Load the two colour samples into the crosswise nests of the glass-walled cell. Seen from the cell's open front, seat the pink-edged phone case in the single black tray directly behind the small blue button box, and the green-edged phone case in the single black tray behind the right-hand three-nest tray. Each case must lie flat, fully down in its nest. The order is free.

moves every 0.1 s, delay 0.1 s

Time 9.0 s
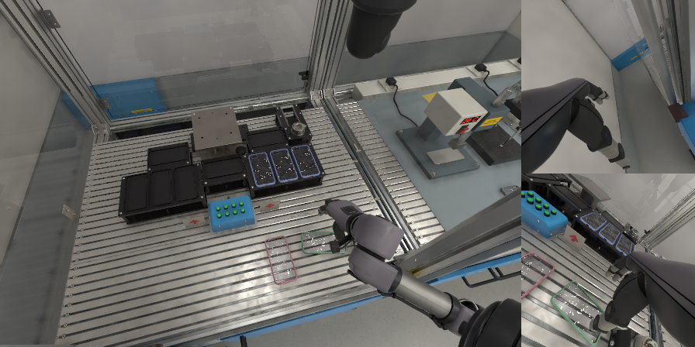C556 R551671320500600500478500597082t515498625i525595626m505595625r485596622l462595607e620635244 L335583210494600500548503412096t515512623i526395624m505394625r484394622l460398603e394591152

hold
R500508498500504500500
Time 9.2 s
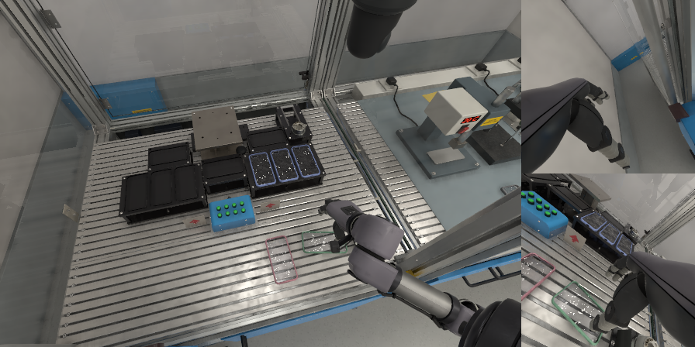C556 R551671320500600500478500597082t515498625i525595626m505595625r485596622l462595607e620635244 L335583210494600500548503412096t515512623i526395624m505394625r484394622l460398603e394591152

R499517496500508500500
R498525494500511500500
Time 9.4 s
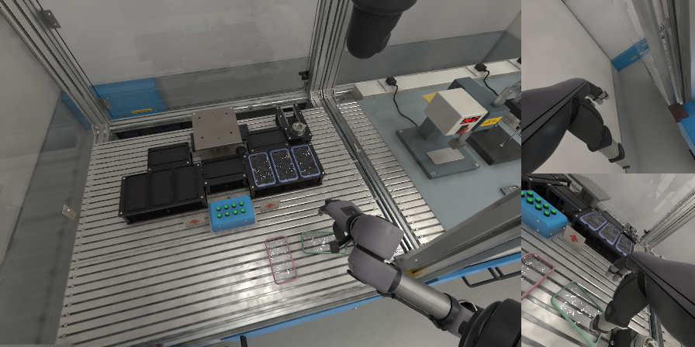C556 R551672320500600500479500598082t515498625i525595626m505595625r485596622l462595607e617637242 L335583210495600500548503412096t515512623i526395624m505394625r484394622l460398603e394591152

R499526494500512500500
R500524495500512500500
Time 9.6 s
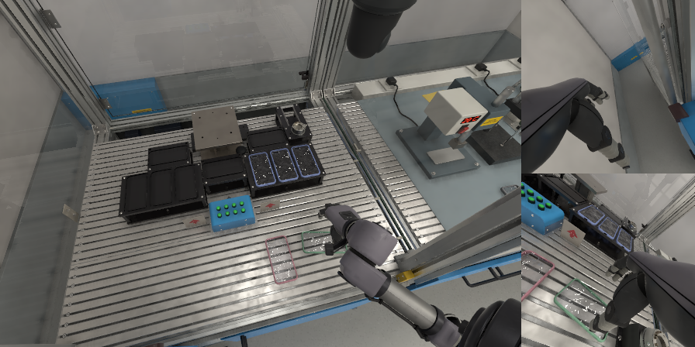C556 R551678318500600500489500599082t515498625i525595626m505595625r485596622l462595607e605644231 L335583210494600500548503412096t515512623i526395624m505394625r484394622l460398603e394591152

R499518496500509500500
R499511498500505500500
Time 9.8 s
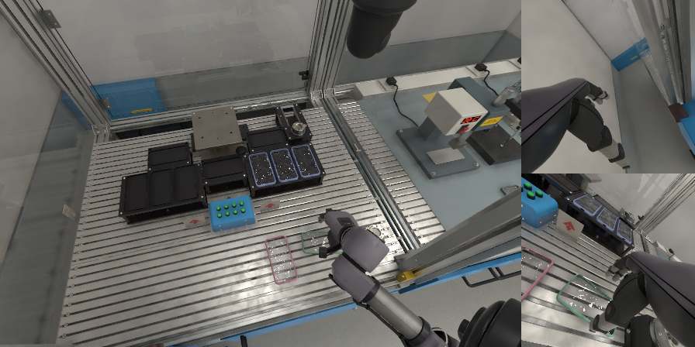C556 R551682317500600500496500600082t515498625i525595626m505595625r485596622l462595607e602646229 L335583210494600500548503412096t515512623i526395624m505394625r484394622l460398603e394591152

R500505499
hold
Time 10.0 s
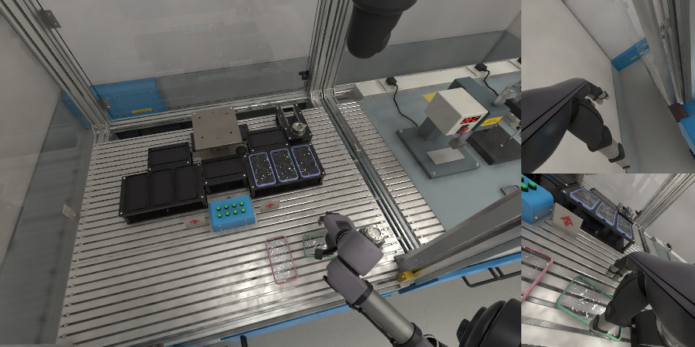C556 R550685317500600500500500600082t515498625i525595626m505595625r485596622l462595607e598647226 L335583210494600500548503412096t515512623i526395624m505394625r484394622l460398603e394591152

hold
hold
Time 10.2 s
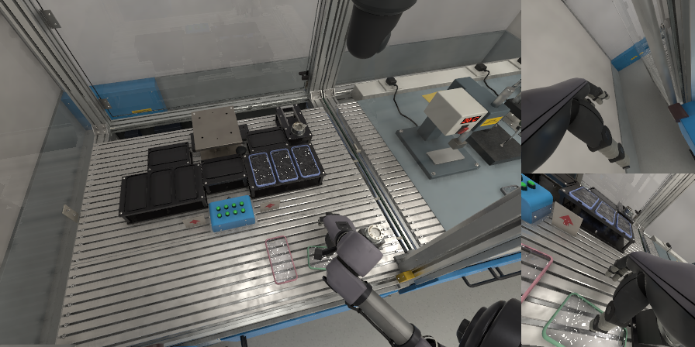C556 R551685317500600500500500600082t515498625i525595626m505595625r485596622l462595607e598647226 L335583210494600500548503412096t515512623i526395624m505394625r484394622l460398603e394591152

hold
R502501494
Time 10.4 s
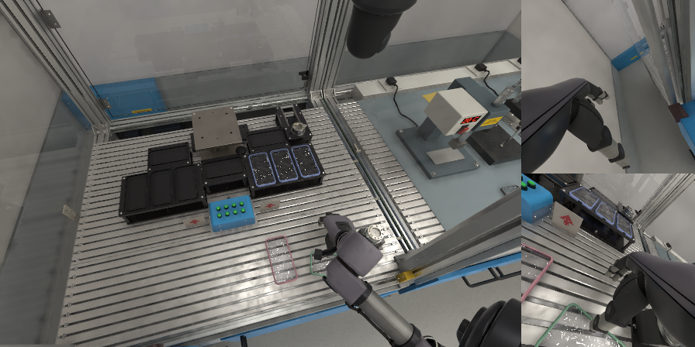C556 R551685317500600500500500600082t515498625i525595626m505595625r485596622l462595607e598647226 L335583210494600500548503412096t515512623i526395624m505394625r484394622l460398603e394591152

R505503488500499500500
R506505483
